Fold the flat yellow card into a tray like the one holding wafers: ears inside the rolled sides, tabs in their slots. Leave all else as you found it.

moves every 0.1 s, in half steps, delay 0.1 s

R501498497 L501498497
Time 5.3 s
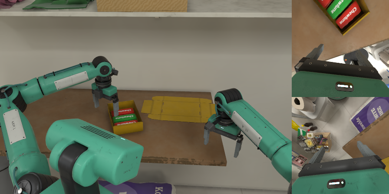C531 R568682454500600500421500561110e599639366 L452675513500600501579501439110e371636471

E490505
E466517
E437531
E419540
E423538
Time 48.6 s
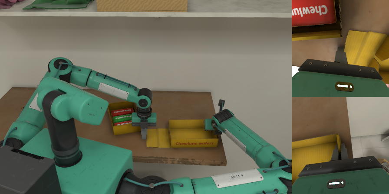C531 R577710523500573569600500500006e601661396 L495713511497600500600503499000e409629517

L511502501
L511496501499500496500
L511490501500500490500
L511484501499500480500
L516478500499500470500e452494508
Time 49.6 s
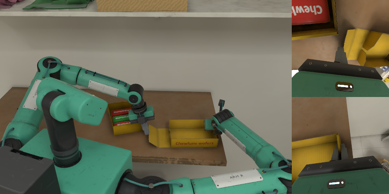C531 R577710523500573569600500500006e601661396 L500706512526596500596474499000e398629519

L540504498501500489500
L530494499499500493500
L523482499499500493500
L521478501499500493500
L524476501501500492512
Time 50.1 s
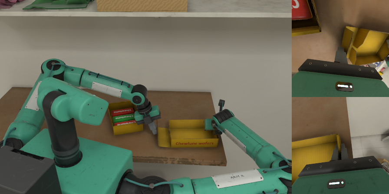C531 R577710523500573569600500500006e601661396 L509704511535594500594465499000e400631520

L526478500500500490500
L526480500500500490529e504496499
L521490501500500490500
L518496500500500490500
hold
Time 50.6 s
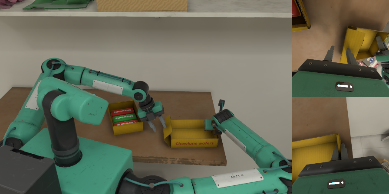C531 R577710523500573569600500500006e601661396 L514700511542591500591458499040e401631520

hold
hold
L521500501500500497500
L541500500501500492500
L548504499500500490500
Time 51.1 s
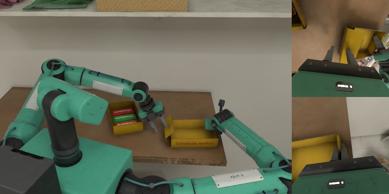C531 R577710523500573569600500500006e601661396 L519699511546589500589453499040e403632520

L543506498501500492500
L533506499501500494500
L523504499497500500488
L513510497489500512500
L506516492479502522500e540520495
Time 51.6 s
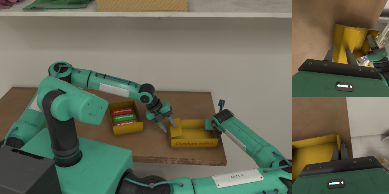C531 R577710523500573569600500500006e601661396 L526700511549587498587451500029e409636519

L501516486472504529500e545526494
L500514484472504529496e547532495
L497514484472506529500
L496516483470508527497
L498518481470508527500
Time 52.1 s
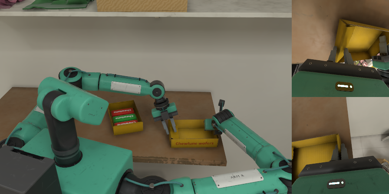C531 R577710523500573569600500500006e601661396 L526703508526593475596474505022e421643518

L499518480469510525496
L499518483469510525500
L499518483468510521500
L500514482467508517500
L499512483466508510500e540546485
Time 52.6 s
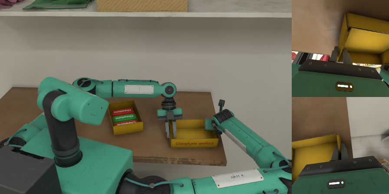C531 R577710523500573568600500500006e601661396 L526707503504586449600496501018e434655514

L500508487478504505500
hold
hold
hold
L494502499496500501500
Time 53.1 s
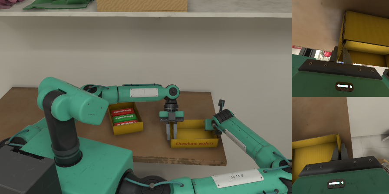C531 R576710523500573568600500501006e601661396 L526709501500579438600500499018e436658513

L492502499493500501494
L492502499
hold
L496502501
L496502501498500501494
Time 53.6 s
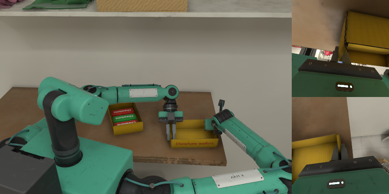C531 R576710523500573568600500501006e601661396 L525709501499577436600500499010e436659513

hold
hold
L502510499494500499500
L500518497490500500500
L500526497483502501500
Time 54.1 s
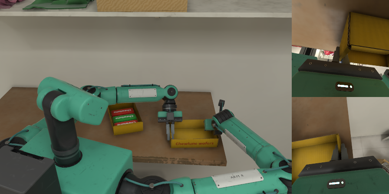C531 R576710523500573569600500500006e601661396 L524709501500575434600499499006e435661513

L502532496480500501500
L502534496483500501500
hold
hold
L500534497483500501500
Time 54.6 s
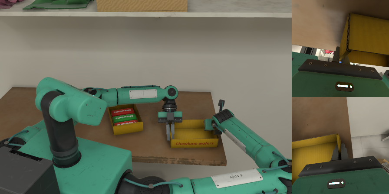C531 R576710523500573568600499500006e601661396 L525709501500574433600499499007e436662513

R503532503514502501517 L500532497483500501517
hold
hold
R505532503
R505528503511504501510 L499524496481500502510
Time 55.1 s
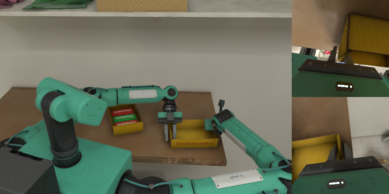C531 R576710523500573569600500501023e601661396 L525709501500575434600499499024e436662513

R503508500503504500500 L500504497488500502500
R502480499494504499506 L498474501498502501506
R505440496487504500500e496468511 L495438504508502501500e496450498
R503406487479502499504e492452519 L488404502520502499504e490420498
R505396488476500499500e490448532 L477398498526500500500e479412497
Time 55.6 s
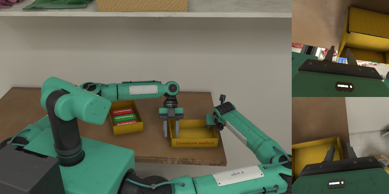C531 R578701522501581558600500499043e600655399 L525699503499581442600500499044e434651514

R514406499474498500500 L473406496526500500500
R518428506476500499500 L476430496523500499500
R515452506479500499500 L482452497518500500500
R507476502 L489476496511500501500
hold
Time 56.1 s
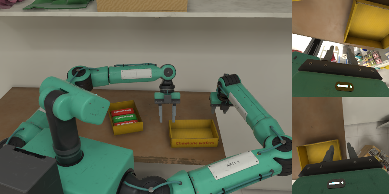C531 R582684523500591542600500499043e597646408 L520683502499591458600500499044e427635513

R497500497500500500500
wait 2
R497498500
L496498498
L495500497
hold
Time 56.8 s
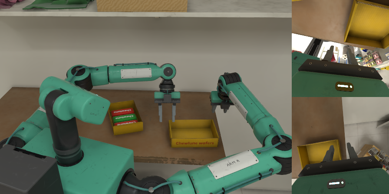C531 R582684523500591542600500499043e597646408 L520683502499591458600500499044e427635513

hold
L497498500
hold
hold
hold
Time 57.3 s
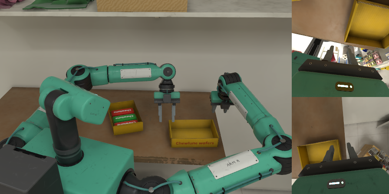C531 R582684523500591542600500499043e597646408 L520683502499591458600500499044e427635513

hold
hold
hold
hold
hold
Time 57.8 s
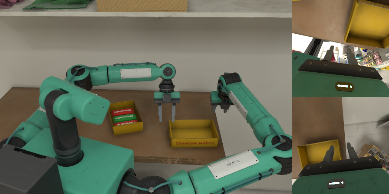C531 R582684523500591542600500499043e597646408 L520683502499591458600500499044e427635513

done
